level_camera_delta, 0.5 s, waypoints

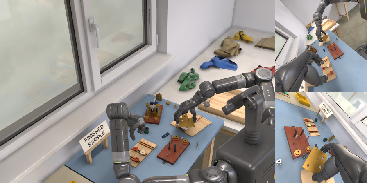R 232 1066 1329, 0 100 0, -100 0 0, 81, tips 15 -1 125, 24 95 126, 6 95 126, -10 43 56, -22 42 51. L -36 919 1056, 1 100 0, -55 0 -83, 39, tips 15 -20 125, 24 -74 125, 7 -74 126, -10 -40 66, -22 -39 59. Base. Camera 1167, -2 54 84, 100 4 0

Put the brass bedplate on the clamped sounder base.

R481489468500432500485t500514501i500493501m500493500r500500500l500500500 L500500500500500500501t500500500i500500500r500500499l500500500
